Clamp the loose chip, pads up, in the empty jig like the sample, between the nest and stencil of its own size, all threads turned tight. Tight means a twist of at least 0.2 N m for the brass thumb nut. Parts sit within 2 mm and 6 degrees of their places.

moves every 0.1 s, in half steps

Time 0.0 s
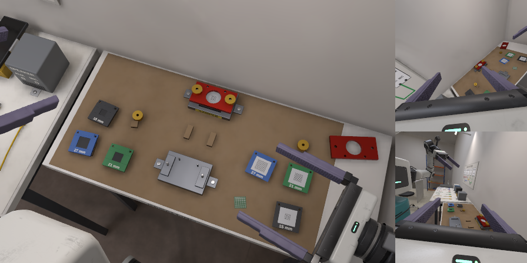C567 R517655291416507553553501585128e540707220 L427623329560550563560523424128e335643295

L500500500500500500460
L500504500500502500460
L503510501498504501460
L507528502497508503460
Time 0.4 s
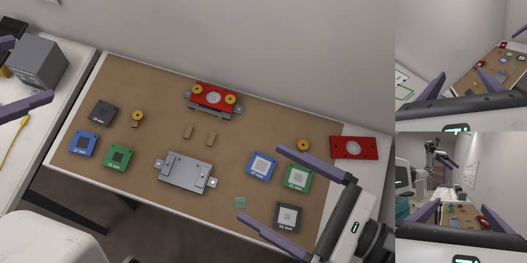C567 R517655291416507553553501585128e540707220 L427624329561551561558523422089e332642291

L512550504496516506477
L511570502492524507500
L512584504489528506500
L510594505489530506500
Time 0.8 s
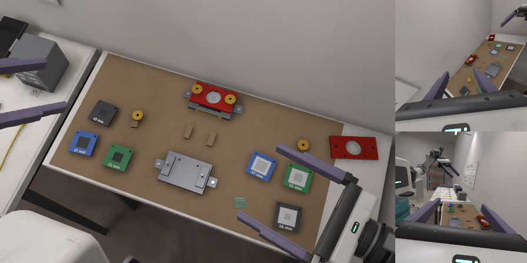C567 R517655291416507553553501585128e540707220 L430641330568558545541520411076e325639274

L507598502490532508500
L502598499489532510500
L497600499489534510500
L491600499489534510500
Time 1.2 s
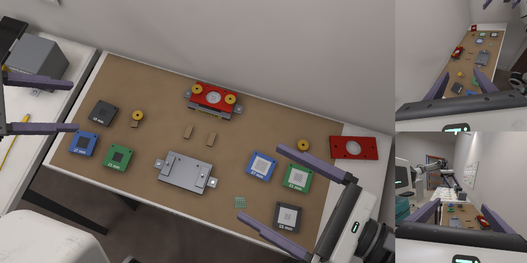C567 R517655291416507553553501585128e540707220 L430663330573565521516514402076e324639271

L486598497489534510500
L482596496489534510500
L478594498489532510500
L475590496490530512500
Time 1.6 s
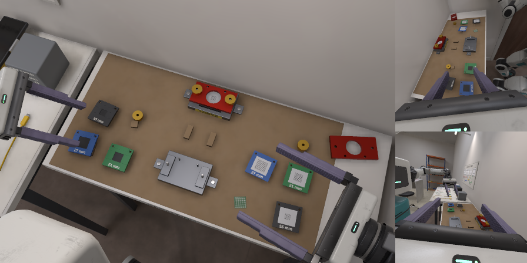C567 R517655291416507553553501584128e540707220 L426685330570571497490505401076e326640277

L473584497491528510500
L477572500494522507500
L485558499496514506500
L493540498
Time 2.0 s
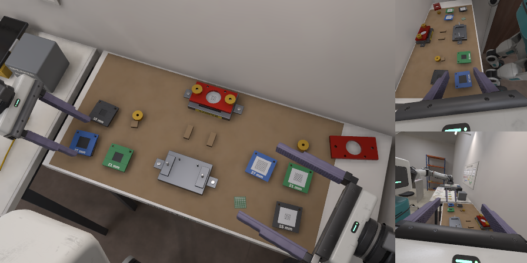C567 R517655291416507553553501584128e540707220 L422700329565574483475500403076e328642284

L496522501501502502500
L499508503
hold
hold
hold
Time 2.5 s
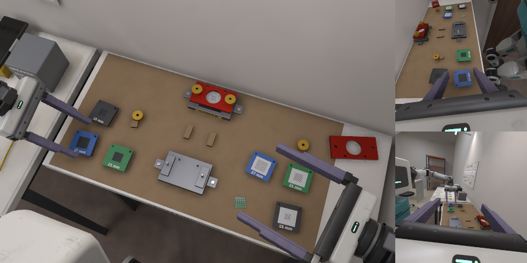C567 R517655291416507553553501585128e540707220 L422702330565574483475500403076e329643285

hold
L499506498
L499514498
L499522498
L500526500
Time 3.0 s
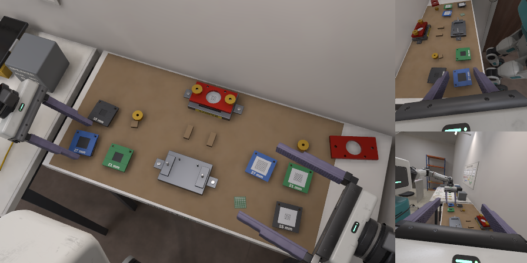C567 R517655291416507553553501585128e540707220 L422704329565574483475500403076e329643285

L500522500
L500512500
L500504500
hold
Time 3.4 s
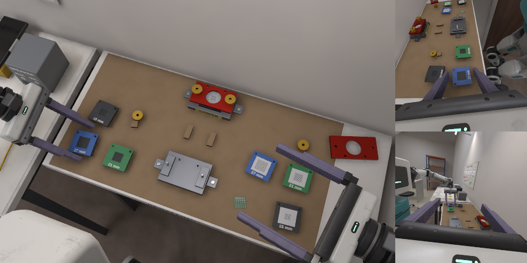C567 R517655291416507553553501585128e540707220 L422707329565574483475500403076e329643285

L500500500500500500473
hold
hold
hold
hold
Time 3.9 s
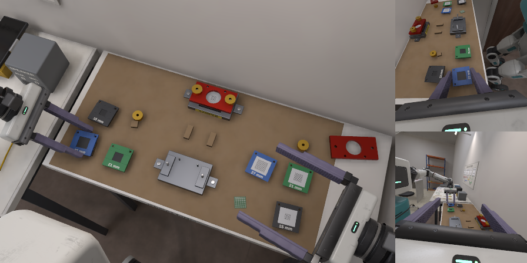C567 R517655291416507553553501585128e540707220 L422708329565574483475500403057e329643285

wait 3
L500494500
L502484499
L511470496
L523460492
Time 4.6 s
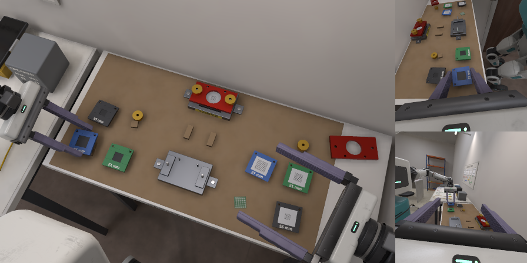C567 R517655291416507553553501585128e540707220 L423704329565574483475500403057e329643285

L546462485500502500500
L567472480499504498500
L581482477499504498500
L587486475500504500500
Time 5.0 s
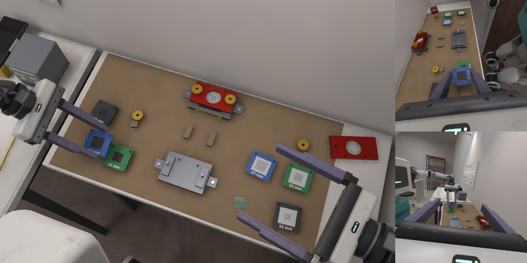C567 R517655291416507553553501585128e540707220 L436697324565574482473500404057e332646292

L588488474500504500500
L588492474500504500500e545522560
L587496475499504498500e550520556
L587496475501504497500e557516556
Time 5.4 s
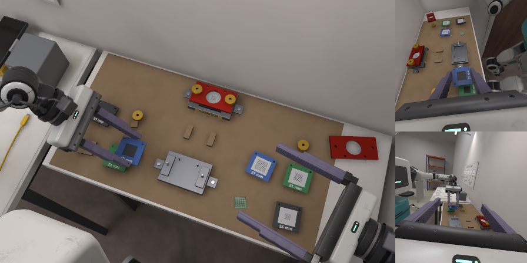C567 R517655291416507553553501585128e540707220 L456696319564574479470500405057e343651305

L586500473500504500500
L586500473500504500500
L584506473499504498500
L576510476501504497500
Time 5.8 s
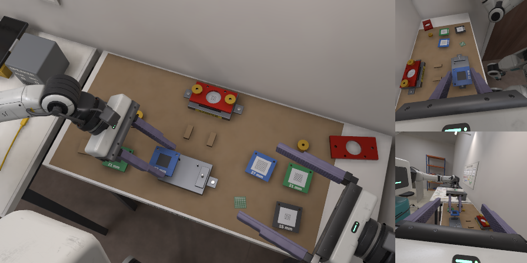C567 R517655291416507553553501585128e540707220 L475696312563574477466500406057e359655317

L556518484
L535522491
L516518496500500500500
L504512499
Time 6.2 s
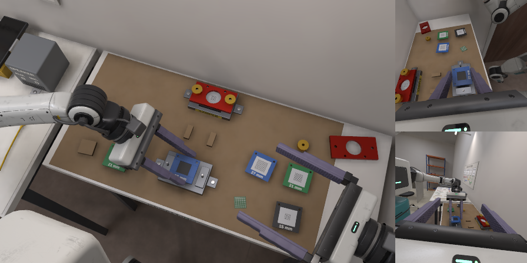C567 R517655291416507553553501585128e540707220 L484700310563574477465500406057e367658320

hold
hold
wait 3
L500502500
hold
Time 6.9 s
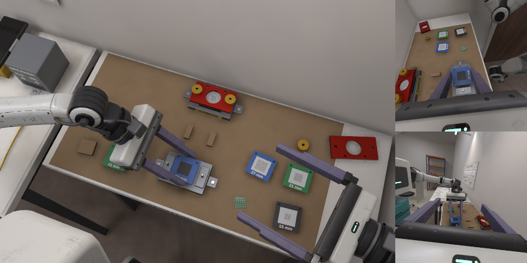C567 R517655291416507553553501585128e540707220 L484701310563574477465500406057e367658320

L501506502
L501508502
L500510500
L498510501
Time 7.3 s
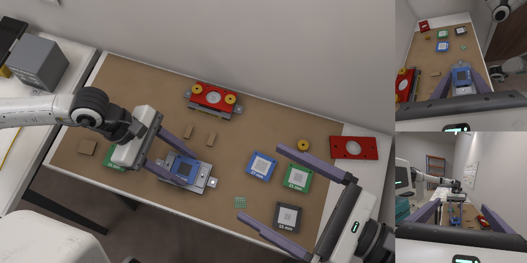C567 R517655291416507553553501585128e540707220 L484702310563574477465500406057e367659320

L498510501
L500510500
L500510500
L500508500
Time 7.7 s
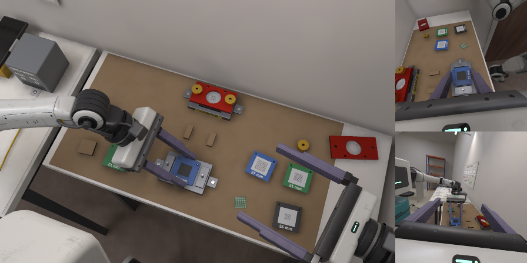C567 R517655291416507553553501585128e540707220 L484705310563574477465500406057e367659320

L500508500
L500506500
L500504500
hold
L500502500500500500510
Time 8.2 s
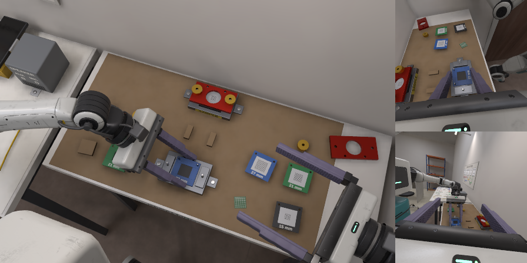C567 R517655291416507553553501585128e540707220 L484706310563574477465500406057e367660320

hold
hold
hold
hold
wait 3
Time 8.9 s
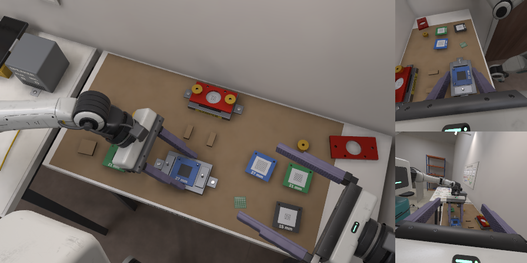C567 R517655291416507553553501585128e540707220 L484706310563574477465500406067e367660320

L500494500
L502488499
L507474495500498500500
L514464491500496500478
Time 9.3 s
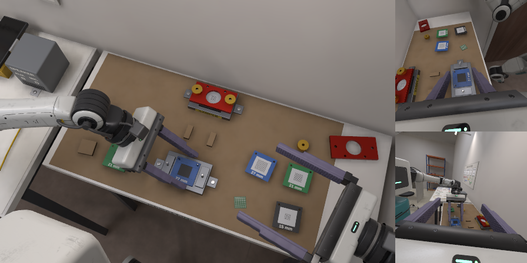C567 R517655291416507553553501585128e540707220 L485702309563574477466500406067e367659320

L531464485499490496500
L549470476500484494500
L561482469500480494500
L568492464499478492500
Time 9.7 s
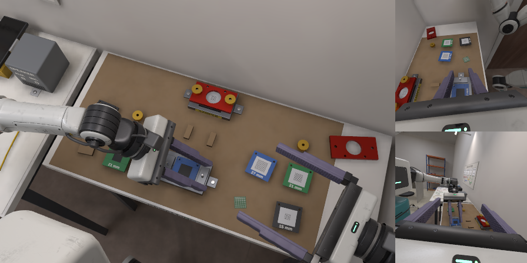C567 R517655291416507553553501585128e540707220 L496697303568572486478501402045e375658323

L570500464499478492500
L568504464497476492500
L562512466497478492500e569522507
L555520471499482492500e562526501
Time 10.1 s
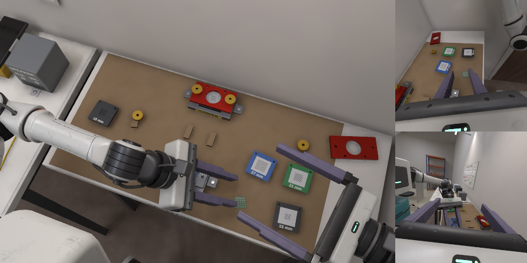C567 R517655291416507553553501585128e540707220 L511699295574567496495500400045e390662326

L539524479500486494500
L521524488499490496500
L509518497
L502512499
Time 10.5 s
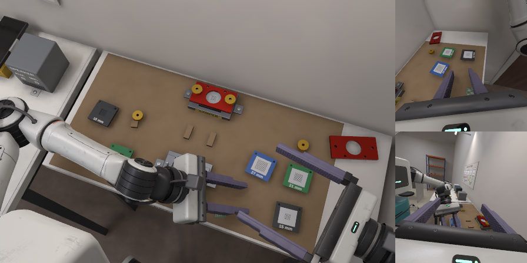C567 R517655291416507553553501585128e540707220 L515703293575566500501500400045e397667325

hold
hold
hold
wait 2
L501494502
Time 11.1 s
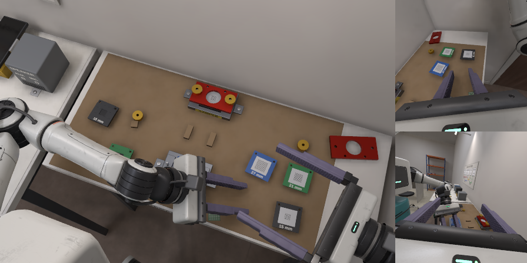C567 R517655291416507553553501585128e540707220 L515703293575566500500500400045e397668325

L499488503
L492478503
L485470506
L471470513
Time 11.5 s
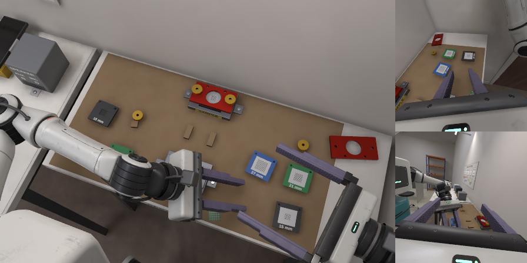C567 R517655291416507553553501585128e540707220 L513698294575566500500500400045e395665326

L456476518
L446486522
L442496523e426482491
L446502522
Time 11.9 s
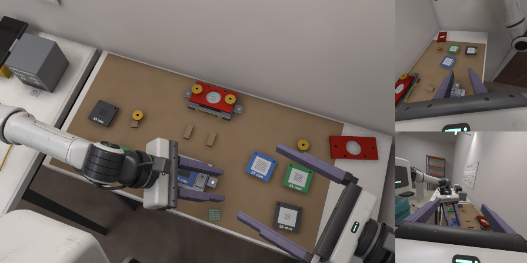C567 R517655291416507553553501585128e540707220 L502695299576565500501500400045e381661325

L456504520
L473504512
L487504505
L496502501
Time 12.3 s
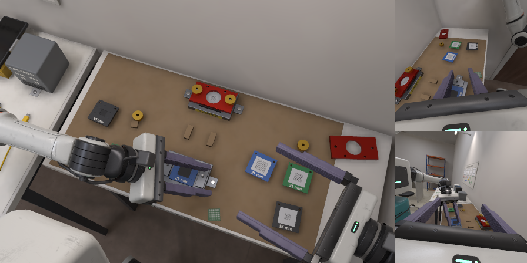C567 R517655291416507553553501585128e540707220 L495696302576565500500500400045e373660322

hold
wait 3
L500500496
L504500488501500502500
L511502471500500506500
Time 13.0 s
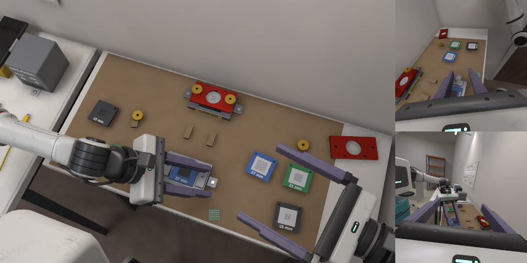C567 R517655291416507553553501585128e540707220 L496696300575566500501500400045e374660323

L516506456499500509500
L517514449500500511500
L519520448500500511500
L515526458498500507500
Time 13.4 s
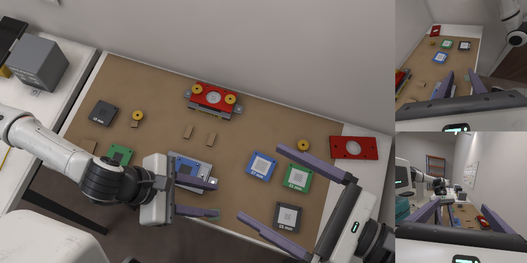C567 R517655291416507553553501585128e540707220 L499699290570572500500500400045e387662326

L508528476500500504500
L502522489
L500512496e502502499
Le498496501
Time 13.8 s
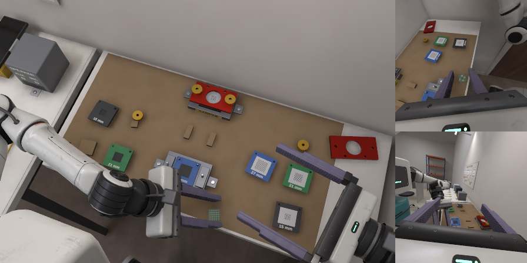C567 R517655291416507553553501585128e540707220 L500704286568573500501499400045e391664325

hold
hold
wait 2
L500506500
L500512500
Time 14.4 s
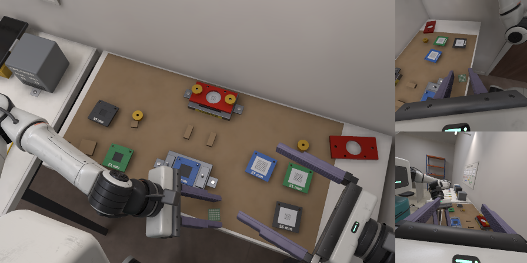C567 R517655291416507553553501585128e540707220 L500704286568573500500500400045e391664326

L500518500
L500520500
L500520500
L500516500
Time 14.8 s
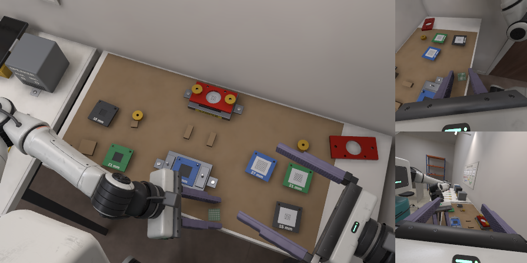C567 R517655291416507553553501585128e540707220 L500708286568573500500499400045e390667325

L501512502
hold
L500504500
L500504500501500502477
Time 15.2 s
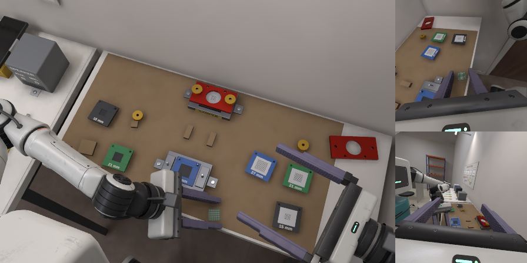C567 R517655291416507553553501585128e540707220 L501710286569573500500500400045e390668324

hold
hold
hold
hold
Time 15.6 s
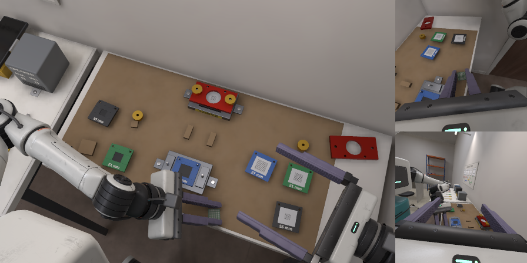C567 R517655291416507553553501585128e540707220 L501710286568573500500500400026e390668325

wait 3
L500498500
L499488503500500500500
L499466503
L495450508500504500500
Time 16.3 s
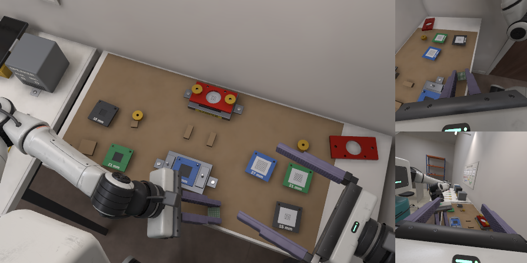C567 R517655291416507553553501585128e540707220 L500706286568573500500500400026e390666325

L484446525500512500500
L471452543500520500500
L457464558500526500500
L453480568500530500500
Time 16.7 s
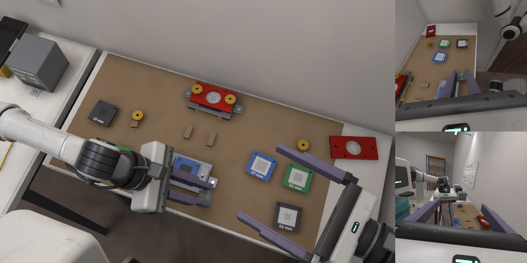C567 R517655291416507553553501585128e540707220 L494696295567573491487500401026e378657324

L453498568500530500500
L456514561500528500500
L468528541500520500500
L481536524500512500500
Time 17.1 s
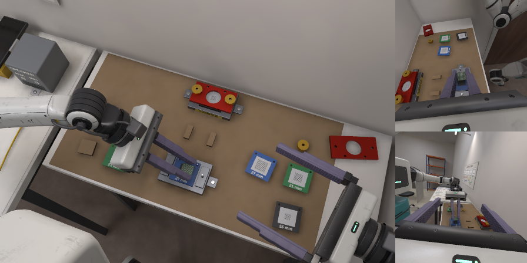C567 R517655291416507553553501585128e540707220 L485698309565573477467500405026e367658320

L491528510
L497516503
hold
hold
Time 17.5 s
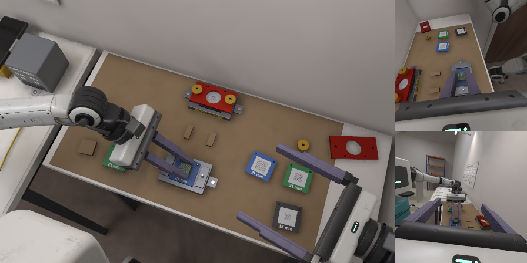C567 R517655291416507553553501585128e540707220 L484702310564573476465500406026e366659320

hold
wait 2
L500504500
L500506500500502500500
L500506500
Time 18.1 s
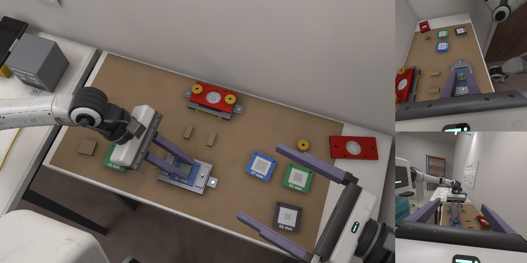C567 R517655291416507553553501585128e540707220 L484703310564573476465500406026e366659320

L499506498
L499506498e498494501
L500506500
hold
